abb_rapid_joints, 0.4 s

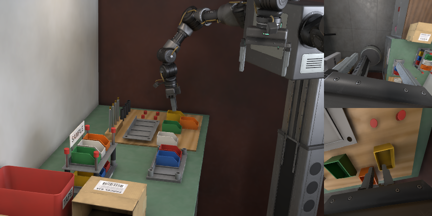R joints 55 78 -107 88 -47 3 -51, 244 -592 89, -18 11 -98, -51 -86 0, 24. L joints 152 49 -134 125 -76 35 -155, 400 370 546, 0 0 -100, 76 -65 0, 110. Torso joints 918. Base. Camera 1140 1410 840, -36 -87 -33, -93 37 4
T_ROB_R: MoveAbsJ [54.7,78.3,-107.3,87.8,-47.0,2.5,-51.0], vmax, fine, tool0;
T_ROB_R: g_MoveTo 23.8;
T_ROB_L: MoveAbsJ [151.8,49.0,-133.5,124.7,-76.0,34.6,-155.4], vmax, fine, tool0;
T_ROB_L: g_MoveTo 110.0;
Set_torso [918.3];
Set_base [0.0,0.0,0.0];

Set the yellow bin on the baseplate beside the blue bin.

T_ROB_R: MoveAbsJ [56.4,76.5,-111.8,86.1,-44.3,3.2,-50.7], vmax, fine, tool0;
T_ROB_L: MoveAbsJ [151.7,49.0,-133.6,124.7,-76.0,34.5,-155.4], vmax, fine, tool0;
